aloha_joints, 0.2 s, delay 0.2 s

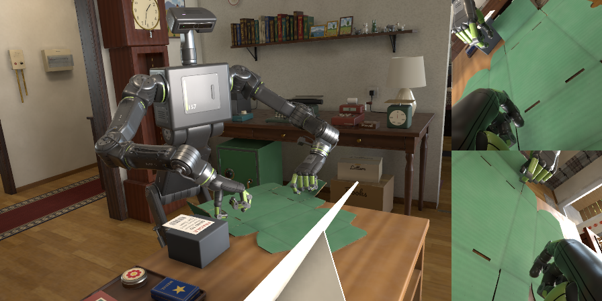R joints 51 40 -52 75 91 -60 -67, 563 -184 44, 21 5 -98, 17 98 9, 26, tips 16 19 106, 17 75 108, 7 43 74, -10 40 66, -21 40 59. L joints 47 35 -53 78 90 -63 -64, 518 133 11, 9 -8 -99, -9 99 -9, 25, tips 16 -19 107, 17 -75 108, 6 -44 74, -10 -40 66, -21 -39 59. Torso joints 421. Base. Camera 1386 -717 490, -82 52 -25, 55 83 -7
[0.816, 0.618, -0.923, 1.353, 1.565, -1.105, -1.123, 0.26, 0.016, -0.019, 0.107, 0.017, -0.075, 0.108, 0.006, -0.044, 0.074, -0.010, -0.040, 0.066, -0.021, -0.039, 0.059, 0.882, 0.692, -0.909, 1.318, 1.586, -1.049, -1.161, 0.27, 0.016, 0.019, 0.106, 0.017, 0.075, 0.108, 0.007, 0.043, 0.074, -0.010, 0.040, 0.066, -0.021, 0.040, 0.059, 0.421, 0.000, 0.000, 0.000]

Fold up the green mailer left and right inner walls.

[0.861, 0.596, -0.916, 1.333, 1.555, -1.128, -1.094, 0.27, 0.016, -0.018, 0.107, 0.017, -0.075, 0.107, 0.006, -0.044, 0.073, -0.010, -0.040, 0.066, -0.021, -0.039, 0.059, 0.882, 0.692, -0.909, 1.317, 1.586, -1.049, -1.161, 0.27, 0.016, 0.019, 0.106, 0.017, 0.076, 0.108, 0.007, 0.043, 0.074, -0.010, 0.040, 0.066, -0.021, 0.040, 0.059, 0.421, 0.000, 0.000, 0.000]
